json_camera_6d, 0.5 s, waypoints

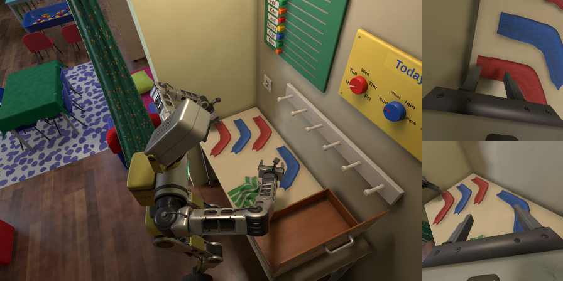R 305 117 1315, 26 -36 90, 96 11 -24, 90. L 47 -131 1723, 46 48 75, 35 68 -65, 50. Base. Camera 1284, -12 -65 -75
{"right": {"position": [0.305, 0.117, 1.315], "rotation": [0.018, -0.928, -0.373, 0.964, 0.115, -0.239], "gripper": 0.090}, "left": {"position": [0.047, -0.131, 1.723], "rotation": [0.815, -0.561, -0.144, 0.353, 0.677, -0.646], "gripper": 0.050}, "base": [0.000, 0.000, 0.000]}

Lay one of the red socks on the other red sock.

{"right": {"position": [0.305, 0.115, 1.319], "rotation": [-0.002, -0.928, -0.374, 0.966, 0.095, -0.241], "gripper": 0.090}, "left": {"position": [0.046, -0.129, 1.732], "rotation": [0.815, -0.562, -0.145, 0.353, 0.678, -0.644], "gripper": 0.050}, "base": [0.000, 0.000, 0.000]}
